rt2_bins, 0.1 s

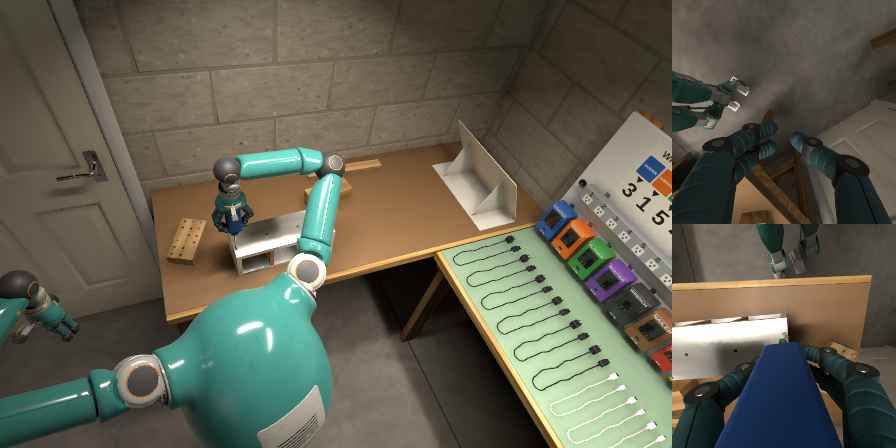R 356 -181 256, 2 -1 -100, 33 94 0, 35, tips 0 -26 145, 12 25 146, -12 27 146. L 357 338 177, 1 0 -100, 84 54 1, 14, tips 0 16 146, 12 -15 147, -12 -15 147. Base. Camera -361 174 1234, 42 -49 -77, -65 -75 12

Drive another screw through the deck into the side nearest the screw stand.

0 128 128 128 128 128 128 213 128 128 128 128 128 128 128 128 128 128 128 128 128 128 128 226 128 128 128 128 128 128 128 128 128 128 128 128
